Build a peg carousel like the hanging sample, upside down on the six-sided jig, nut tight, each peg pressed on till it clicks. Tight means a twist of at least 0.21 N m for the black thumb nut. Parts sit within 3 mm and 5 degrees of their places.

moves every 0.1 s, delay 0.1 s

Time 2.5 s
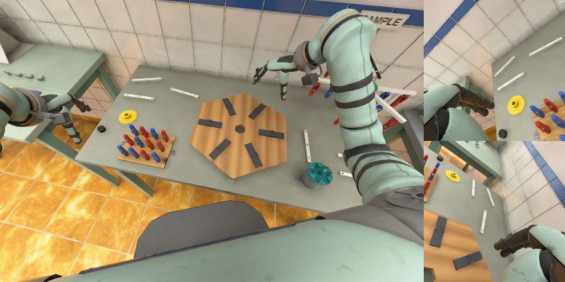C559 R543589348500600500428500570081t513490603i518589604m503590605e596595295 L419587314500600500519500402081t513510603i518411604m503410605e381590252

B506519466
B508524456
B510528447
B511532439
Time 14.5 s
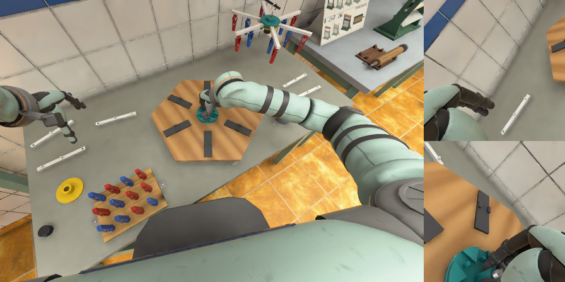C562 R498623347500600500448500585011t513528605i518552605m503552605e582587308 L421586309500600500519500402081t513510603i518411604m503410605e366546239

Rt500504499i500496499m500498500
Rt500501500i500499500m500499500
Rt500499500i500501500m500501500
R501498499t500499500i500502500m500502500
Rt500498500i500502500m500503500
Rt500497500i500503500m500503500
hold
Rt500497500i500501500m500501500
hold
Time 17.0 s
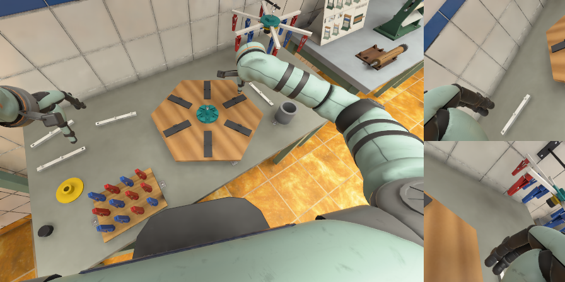C562 R531617372500600500528500596026t513520604i518558605m504559605e588581309 L421586309500600500519500402081t513510603i518411604m503410605e366546239

R526510518501518500500
R526511518501517500500
R525512518500517500500
R525513518501518499500
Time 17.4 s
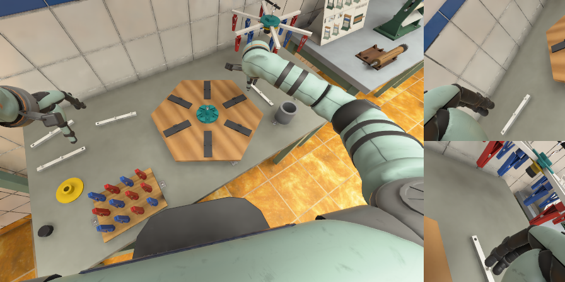C562 R543622381500600499553501585026t513520604i518558605m504559605e586582309 L421586309500600500519500402081t513510603i518411604m503410605e366546239

R525514517501518499500
R524515516501517500500
R523516516501517500500
R520517514500516500500
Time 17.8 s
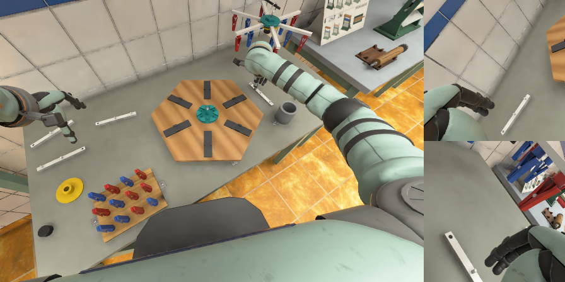C562 R554630389500600500574500567026t513520604i518559605m504559605e580582311 L421586309500600500519500402081t513510603i518411604m503410605e366546239

R516517511500514500500
R510513506501510499500
R505509502501506499500
hold
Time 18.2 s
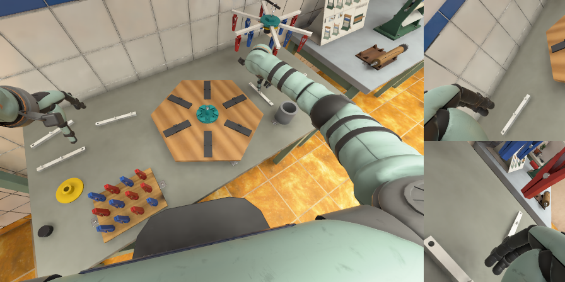C562 R559637392500600499584500554026t513520604i518559605m504559605e574582313 L421586309500600500519500402081t513510603i518411604m503410605e366546239

R500500499501501500500
hold
hold
R500507500
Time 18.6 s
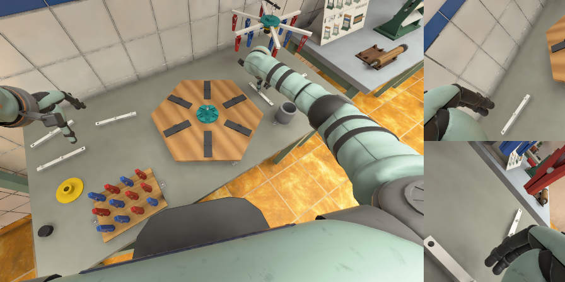C562 R559637392500600500584500554026t513520604i518558605m504559605e573582313 L421586309500600500519500402081t513510603i518411604m503410605e366546239

R500515500
R500516499
R501513499
R500507499
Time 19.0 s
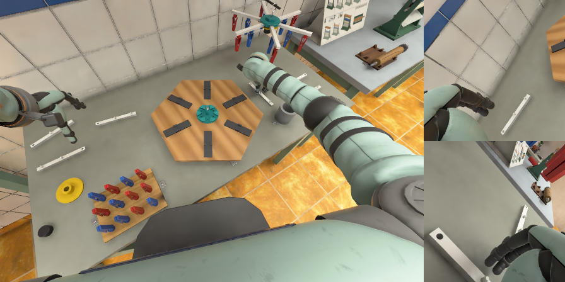C562 R559644392501600500584500554026t513520604i518559605m504559605e570584313 L421586309500600500519500402081t513510603i518411604m503410605e366546239

hold
R501498499
Rt500503500i500497500m500497500
Rt500505500i500495500m500495500
Rt500505500i500494500m500495500
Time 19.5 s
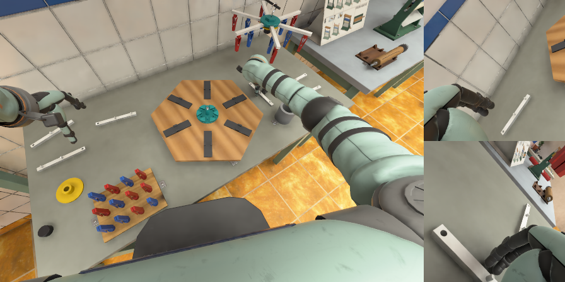C562 R559645393501600500584500554023t513522604i518557605m504557605e569584313 L421586309500600500519500402081t513510603i518411604m503410605e366546239

Rt500504500i500494500m500495500
Rt500504500i500494500m500495500
Rt500504500i500494500m500495500
Rt500499500i500499500m500495500
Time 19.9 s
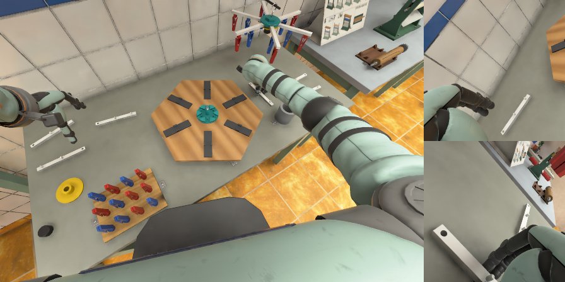C562 R559645393501600500584500554012t513526605i518551606m504551605e570584313 L421586309500600500519500402081t513510603i518411604m503410605e366546239

Rt500504498i500497498m500499499
Rt501509497i499495497
Rt501513496i499493497m500499498
Rt501511497
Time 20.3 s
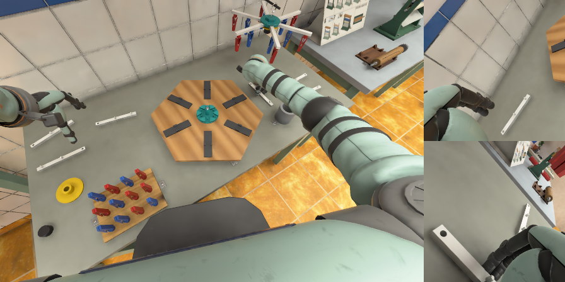C562 R559645393501600500584500554010t513527604i518549605m503550605e570584313 L421586309500600500519500402081t513510603i518411604m503410605e366546239

Rm500497499
Ri500493498
hold
hold
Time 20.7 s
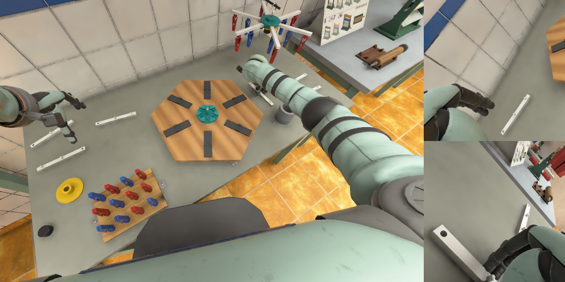C562 R559645393500600500584500554010t512527604i518549605m503550605e570584313 L421586309500600500519500402081t513510603i518411604m503410605e366546239

R501491498500497500500
R500484498500493500500
R499482498500489501500e519494499
R499481498500485501500
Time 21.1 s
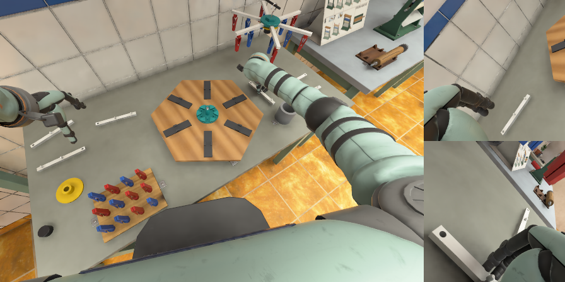C562 R559641392501600500580500560010t512527604i518549605m503550605e576583312 L421586309500600500519500402081t513510603i518411604m503410605e366546239

R497480498500482500500
R495479497500482500500
R494481496499482500500
R492482496499482500500
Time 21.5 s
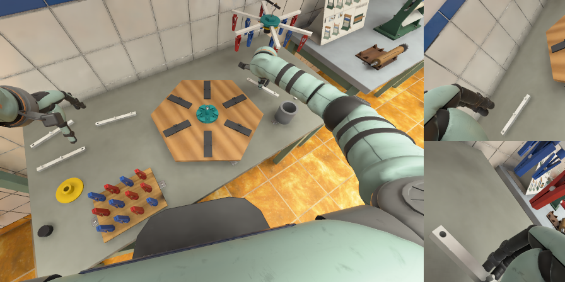C562 R557632392501600500561499579010t512527604i518549605m503550605e585580310 L421586309500600500519500402081t513510603i518411604m503410605e366546239

R490482496500482501500
R489483496500482501500
R488485495500482500500
R487486494500482500500
